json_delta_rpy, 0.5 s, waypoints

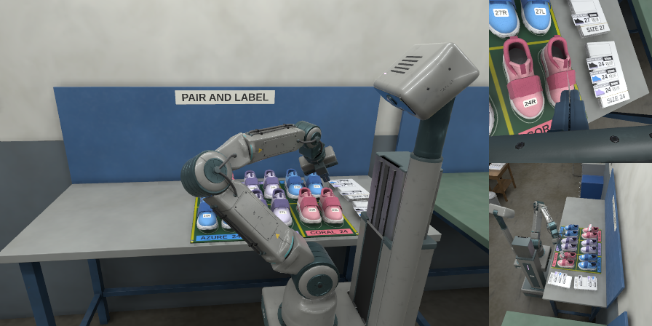R -69 -298 182, -48 -38 -79, -87 23 43, 0. Base. Camera 304 646 585, -9 -94 -34, -100 9 1

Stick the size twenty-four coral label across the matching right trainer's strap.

{"arm": {"position": {"x": 60.6, "y": 0.8, "z": -47.1}, "rotation": {"roll": -4.6, "pitch": 0.7, "yaw": 0.0}}}
